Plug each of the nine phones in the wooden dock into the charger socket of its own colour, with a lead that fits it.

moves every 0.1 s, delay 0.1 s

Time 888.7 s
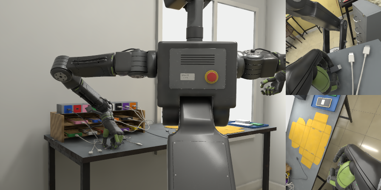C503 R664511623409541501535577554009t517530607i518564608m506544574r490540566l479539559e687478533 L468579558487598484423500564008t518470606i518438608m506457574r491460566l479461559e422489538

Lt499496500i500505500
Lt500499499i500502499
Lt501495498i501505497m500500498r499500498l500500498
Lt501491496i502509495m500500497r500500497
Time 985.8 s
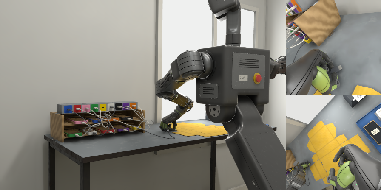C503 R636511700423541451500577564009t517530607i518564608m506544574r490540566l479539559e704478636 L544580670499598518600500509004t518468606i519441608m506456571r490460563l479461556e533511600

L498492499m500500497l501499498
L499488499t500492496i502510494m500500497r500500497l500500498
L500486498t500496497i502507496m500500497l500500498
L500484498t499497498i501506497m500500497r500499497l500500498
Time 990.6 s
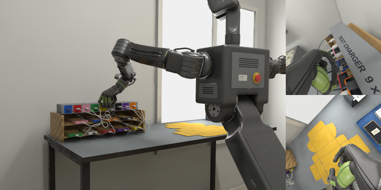C503 R636511700423541451500577564009t517530607i518564608m506544574r490540566l479539559e705478636 L456539625485598513580504559004t518468607i523442609m506455562r490457555l478458550e483467562

hold
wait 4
Lt502490495r500500501
hold
hold
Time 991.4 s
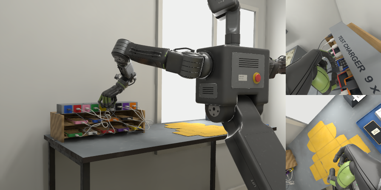C503 R636511700423541451500577564009t517530607i518564608m506544574r490540566l479539559e704478636 L456539625485598513580504559004t518468607i523442609m506454562r490457555l478458550e483467562

hold
hold
hold
L497502501497493496500
L495504503495488492500t503490495
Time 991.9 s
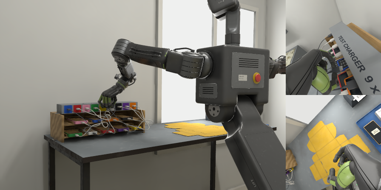C503 R636511700423541451500577564009t517530607i518564608m506544574r490540566l479539559e704478636 L455539625487599511578503563004t518468607i523442609m506454562r490457556l478458550e484468564

L496503504497492493500
L497501504t503488493i498514490
L497499502t503488494i498514491
Lt502490495i499512492
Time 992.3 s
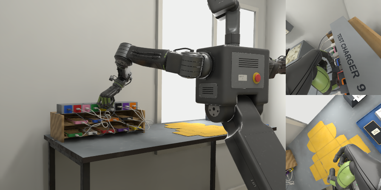C503 R636512700423541451500577564009t517530607i518564608m506544574r490540566l479539559e704478636 L454541627493599507573501568005t520468607i520442609m506454562r490457556l478458550e486471568

L500499500i502511494
hold
Li499512493
hold
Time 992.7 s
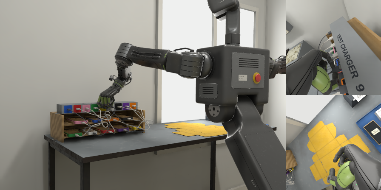C503 R636511700423541451500577564009t517530607i518564608m506544574r490540566l479539559e705478636 L454540627492599507573501568005t520468607i521442609m506454562r490457556l478458550e486471569

hold
hold
hold
hold
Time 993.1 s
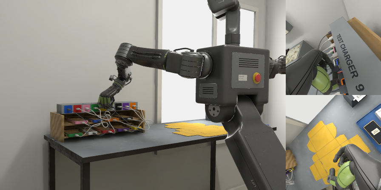C503 R636511700423541451500577564009t517530607i518564608m506544574r490540566l479539559e704478636 L454540627492599507573501568005t520468607i518442609m506454562r490457556l478458550e486471569

hold
hold
hold
hold
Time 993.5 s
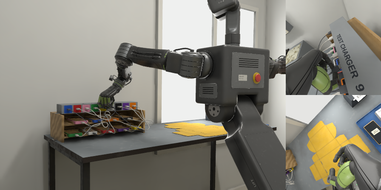C503 R636511700423541451500577564009t517530607i518564608m506544574r490540566l479539559e704478636 L454540627492599507573501568005t520468607i518442609m506454562r490457556l478458550e486471569

Lt499490494i502511493
L499499498500501500500
L500499499500504500500t499491495i502510494
L500499499500507500500t499492496
L500499499500508500500i502509495
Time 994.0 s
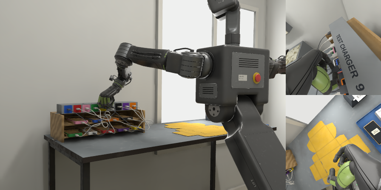C503 R636511700423541451500577564009t517530607i518564608m506544574r490540566l479539559e704478636 L454540627493599508575501566005t520468607i518442609m506454562r490457556l478458550e486470568

L500500498500506500500
L500500498500503500500t499493496
hold
L500499499
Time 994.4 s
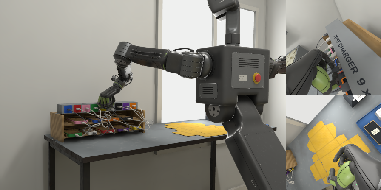C503 R636511700423541451500577564009t517530607i518564608m506544574r490540566l479539559e705478636 L454541627493599508581501559005t520468607i519442609m506454562r490457556l478458550e485470566

hold
hold
L499499499501502499500
L498498499501504498500
L498498500501503499500
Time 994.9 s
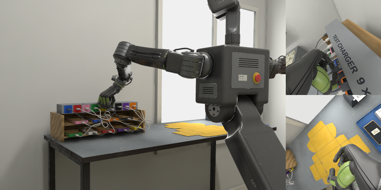C503 R636511700423541451500577564009t517530607i518564608m506544574r490540566l479539559e704478636 L454540628495599509582499557005t520468607i519442609m506454562r490457556l478458550e484469565

L498499500
L498499500
L498499501
L499499501500500501500
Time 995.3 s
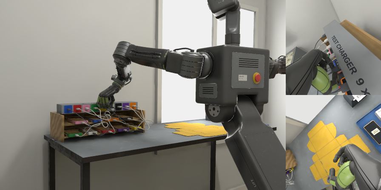C503 R636511700423541451500577564009t517530607i518564608m506544574r490540566l479539559e704478636 L453540628495599509583499556005t519468607i519442609m506454562r490457556l478458550e484470565

L499499501499500501500
L499500501500500500500t499492496i502510494
L499500500501500499500t499490495i502512493
Lt499489494i502513492
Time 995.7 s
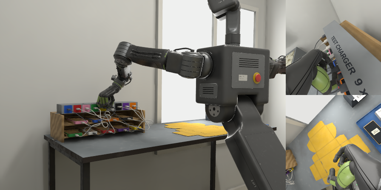C503 R636511700423541451500577564009t517530607i518564608m506544574r490540566l479539559e704478636 L453540629494599509583499556005t518468607i519442609m506454562r490457556l478458550e484470566

L499499500t500487493i503515491
Lt500489494i503513492
Lt501487493i503515491
Lt501483490i504518488m500501501l501500501
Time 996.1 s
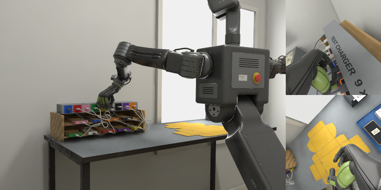C503 R636511700423541451500577564009t517530607i518564608m506544574r490540566l479539559e704478636 L453540629495599509583499556005t518468607i519442609m506454562r490457556l478458550e484470566

L499499501500499500500t503475483i505525479
L499499503500498500500t504472480i506528476
L498499504501497499500t504471479
L497499505501497498500
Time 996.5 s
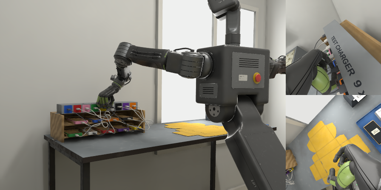C503 R636511700423541451500577564009t517530607i518564608m506544574r490540566l479539559e704478636 L453540629495599509581499558004t517467607i518441609m506455563r490457556l478458551e485470567

L496499505501497500500i507529475
L497499506500497501500
L498499505
Lt508474482i507529477
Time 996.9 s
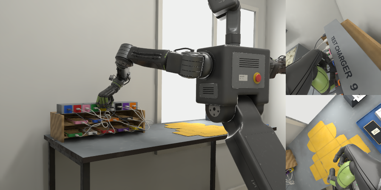C503 R636511700423541451500577564009t517530607i518564608m506544574r490540566l479539559e704478636 L452540630495600509578499562002t514465606i518441608m506455563r490457556l478458551e486472569

hold
hold
L499499503504497501500
L499500503507494501500t509473481i508530476
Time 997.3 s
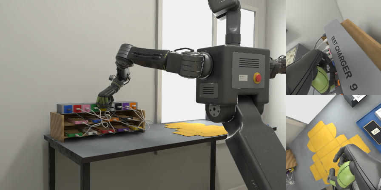C503 R636511699423541451500577564009t517530607i518564608m506544574r490540566l479539559e704478636 L452540630495599509578498563002t514465606i518441608m506455563r490457556l478458551e486472570

L499500504505496500500
L498499505502498500500
L497499505502499499500
L497499506
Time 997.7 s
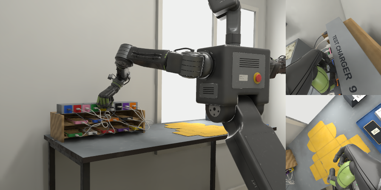C503 R636511699423541451500577564009t517530607i518564608m506544574r490540566l479539559e704478636 L452541631494599515574494567002t514465606i518441608m506455563r490457556l478458551e486472569

L497499505500499500500
L498499505
hold
hold
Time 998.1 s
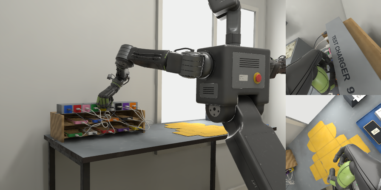C503 R636511699423541451500577564009t517530607i518564608m506544574r490540566l479539559e704478636 L452541632494599515573494568002t513465606i518441608m506455563r490457556l478458551e486473570

hold
L499499503t509474481i507529478
L500499501500501501500t509475482i507528479
L501499500500502500500
L502499498t507480488i505522486
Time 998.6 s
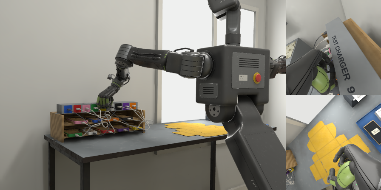C503 R636511700423541451500577564009t517530607i518564608m506544574r490540566l479539559e704478636 L452541632493599515574495568002t514465606i518441608m506455563r490457556l478458551e486472569

Lt502493496i502509496
Lt499501500i500499500
Lt499503500i500497500
Lt499505501i499496500
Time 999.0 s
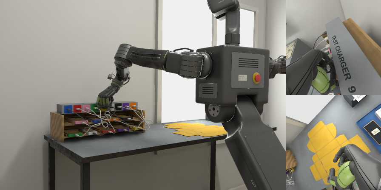C503 R636511700423541451500577564009t517530607i518564608m506544574r490540566l479539559e704478636 L452541631494599515574494567004t514466606i518439609m506455563r490457556l478458551e485472568

Lt501508501i499494499m500501505r500502503l501502502
Lt503509502i499494499m500502507r500501503l500501502
Lt504508500i500497499m500501507r500502506l500502505
L500499499t504505500m500500506r500500504
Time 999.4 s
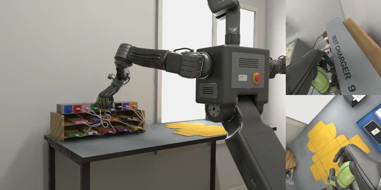C503 R636511700423541451500577564009t517530607i518564608m506544574r490540566l479539559e704478636 L452540631494599515574494567014t515473607i517432608m506457569r490458559l478459553e485472568

L500496497t503503499i500501500r500500504
L501492494r500500502l500500502
L505491488t500497500m500500501r500500502
L508493484500501500500t499496500m500500501l500500502
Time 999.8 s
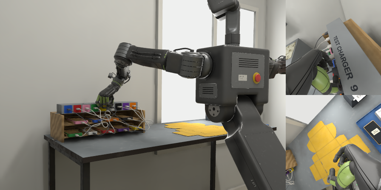C503 R636511700423541451500577564009t517530607i518564608m506544574r490540566l479539559e704478636 L453538630494599515574494567017t519477606i517433608m506457573r490459564l478461557e485470567

L506496488t498496500r500501502
hold
Ll501500501
hold
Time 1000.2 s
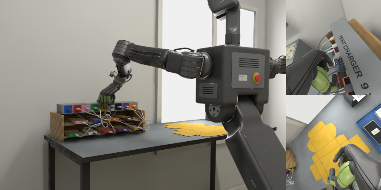C503 R636511700423541451500577564009t517530607i518564608m506544574r490540566l479539559e705478636 L455537626494599515575494566013t517473606i517433608m506457574r490460566l478461559e483468563

hold
hold
L506494497503501503500t500498499i500503499e500492496
L513491497506503507500t501491497i501509496m500500498r500500498l500500498
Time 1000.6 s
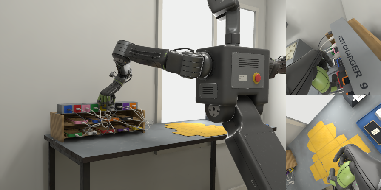C503 R636511700423541451500577564009t517530607i518564608m506544574r490540566l479539559e704478636 L455537627494599515575495566013t517472606i517433608m506457574r490460566l479461559e483468563

L520492502508504509500t501496499i501504499m500500499r500500499l500501500
L526495509509504509500t501490497i501509497m500500498r500500498l500500498
L531497516510505510500t500505502i499496502m500500502r500500501l500500501
L533500520509505510500i499495502
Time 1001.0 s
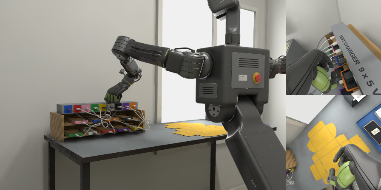C503 R636511700423541451500577564009t517530607i518564608m506544574r490540566l479539559e704478636 L465534630481594528579497561000t518464604i519441605m506457572r490460564l479461558e483464561

L527503517507504507500
L518505513504502504500
L509506510
L505506507
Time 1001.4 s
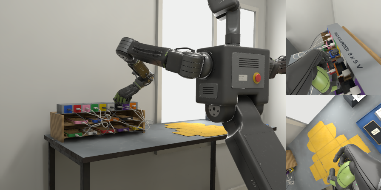C503 R636511700423541451500577564009t517530607i518564608m506544574r490540566l479539559e704478636 L475536638474589537582500557011t518471606i517435607m506457574r490460566l479461559e488465569

L503504503
hold
hold
hold
L498503501
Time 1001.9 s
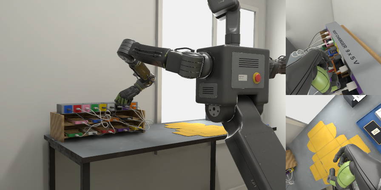C503 R636511700423541451500577564009t517530607i518564608m506544574r490540566l479539559e704478636 L476537639474589537582500557011t518472606i517435607m506457574r490460566l479461559e488466570

L496508504501501500500
L496511504
L496509503
L498505502
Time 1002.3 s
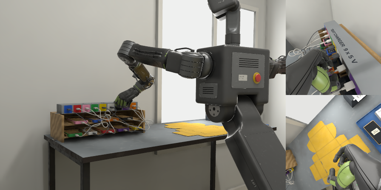C503 R636511700423541451500577564009t517530607i518564608m506544574r490540566l479539559e704478636 L475540641474589538583500556011t518472606i517435607m506457574r490460566l479461559e489468572

hold
hold
Lt500495500i501505500
hold
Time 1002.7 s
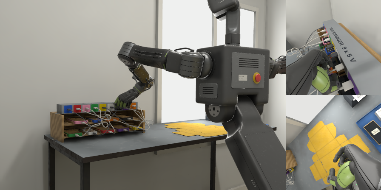C503 R636511700423541451500577564009t517530607i518564608m506544574r490540566l479539559e704478636 L475542642474589538583500556011t518471606i518435607m506457574r490460566l479461559e489469572

hold
Li500505500
Lt500499500
Lt499498500i500505500
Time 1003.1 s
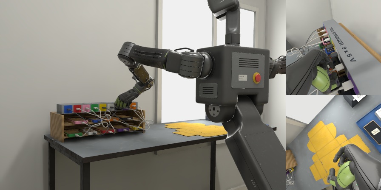C503 R636511700423541451500577564009t517530607i518564608m506544574r490540566l479539559e704478636 L475542642474589538583500556002t518466606i518441608m506457574r490460566l479461559e489469572

Lt500497500i501505500
Lt500497500i501505500
Lt500497500i500505500
Lt500497500i500505499
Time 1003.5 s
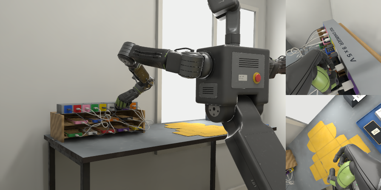C503 R636511700423541451500577564009t517530607i518564608m506544574r490540566l479539559e704478636 L475542642474589538583500556000t517464606i519447608m506457574r490460566l479461559e489469572

Lt500497500i501505499
Lt500496500i501505498
Lt500500499i500501499
Lt501495497i501505496m500499499
Lt502491495i502509494m500500497r500500497l500500497
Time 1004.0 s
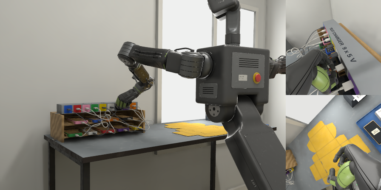C503 R636511700423541451500577564009t517530607i518564608m506544574r490540566l479539559e704478636 L475542642474589538583500556000t517463606i519448608m506457574r490460566l479461559e489469572

Lt502488493i503512492l501500497
Lm500500497r500500497
L499498501t501490495m500500497r500500497l501499498
L498496504m500500497l501499498
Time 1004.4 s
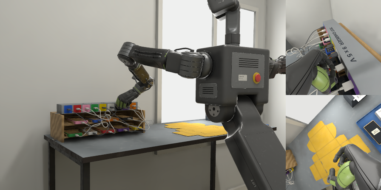C503 R636511700423541451500577564009t517530607i518564608m506544574r490540566l479539559e704478636 L474542642474589538582500557000t517460605i519450607m506457571r490460562l479461556e489469572

L497497506500500500500t502491496i502510494m500500497r500500497l500500498
L496498508m500500497r500500497l500500498
L495498510m500500497l500500498
L494498512m500500497r499499498l500499498
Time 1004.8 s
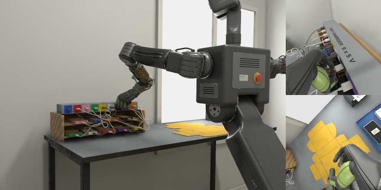C503 R636511699423541451500576564009t517530607i518564608m506544574r490540566l479539559e704478636 L474542642474589537582500557000t517459605i519450607m507457566r491460559l479460553e490470574

Lm500500497
Lm500499498r500499498l500499499
Lm500499498r500499499l500499499
Lm500499499r500499499
Lr500499499
L497497507r500499499
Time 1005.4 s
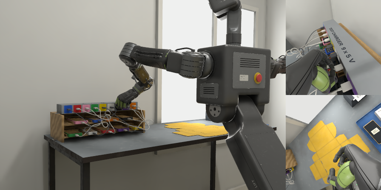C503 R636511699423541451500576565009t517530607i518564608m506544574r490540566l479539559e704478636 L474542643474589537582500557000t517459604i519449607m507455563r490458557l478458551e490470574

L499497503r500499499
L500497500
L501497498
Lt502497498i501505496m500500502r500501502l500500501
